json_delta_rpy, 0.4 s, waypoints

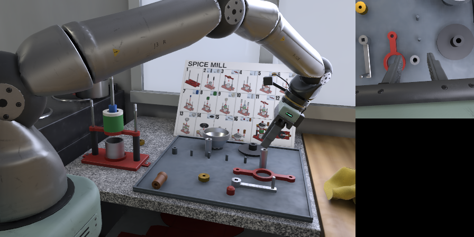R 566 -356 94, 0 46 -89, 100 -1 0, 44. Camera -289 -352 414, 91 27 -30, 29 -96 1

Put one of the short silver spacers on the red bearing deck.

{"arm": {"position": {"x": -0.5, "y": 0.0, "z": -42.0}, "rotation": {"roll": -0.1, "pitch": -0.1, "yaw": 0.0}}}
